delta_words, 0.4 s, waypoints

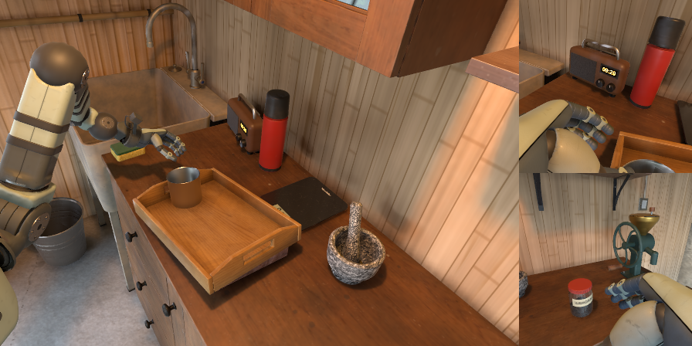R -73 443 121, 28 65 71, 95 -9 -29, 81, tips 13 -10 103, 18 89 104, 3 90 105, -11 90 102. L -182 573 816, 79 55 -27, -25 -12 -96, 40, tips 12 -13 104, 18 -65 105, 3 -66 105, -10 -66 102. Camera 705, 5 61 79, 100 -8 0

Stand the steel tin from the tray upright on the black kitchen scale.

R right 0 L right 26 down 34 near 8 tipleft 1 close 11t500493500i500505500m500504500r500506500
